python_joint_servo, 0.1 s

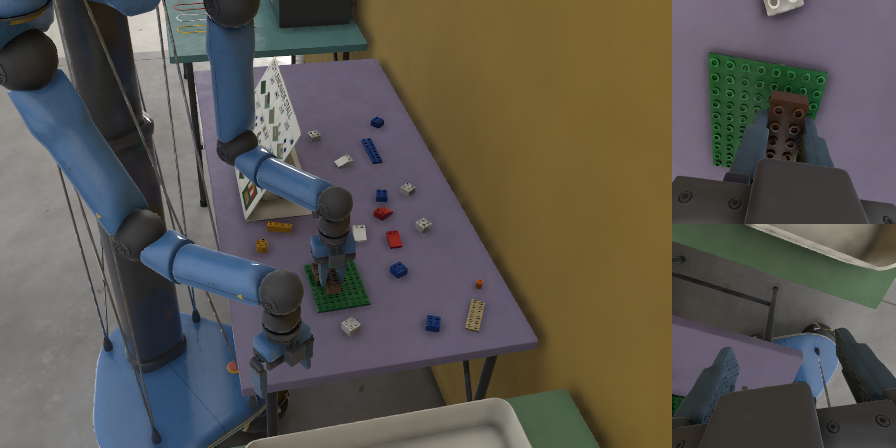R joints -18 29 73 0 -102 18, 582 -56 906, 0 0 -100, 0 -100 0, 94. L joints 5 -8 106 0 -98 -33, 386 242 823, 0 0 -100, -48 -88 0, 31. Torso joints 737. Base. Camera 1223 -549 1969, -55 53 -65, 66 75 4
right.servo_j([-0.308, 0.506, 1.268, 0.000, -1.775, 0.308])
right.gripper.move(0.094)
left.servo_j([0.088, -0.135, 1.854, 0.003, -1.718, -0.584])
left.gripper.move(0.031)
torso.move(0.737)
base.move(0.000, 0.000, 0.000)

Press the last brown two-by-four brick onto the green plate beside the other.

right.servo_j([-0.308, 0.506, 1.269, 0.000, -1.775, 0.308])
left.servo_j([0.063, -0.148, 1.853, 0.002, -1.704, -0.541])
left.gripper.move(0.000)
